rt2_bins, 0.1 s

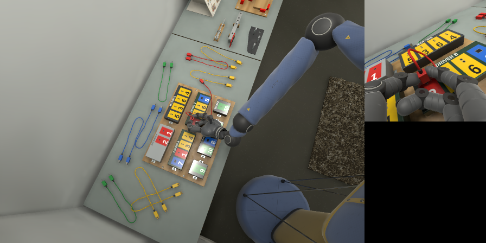R 783 180 910, 83 20 -52, 2 -95 -32, 0, tips 0 -20 165, 15 7 172, -15 -25 119. Base. Camera 486 414 2005, 28 -16 -95, -62 -79 -5

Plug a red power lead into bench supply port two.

0 128 128 128 128 128 128 255 128 128 128 128 128 128 128 128 128 128 128 128
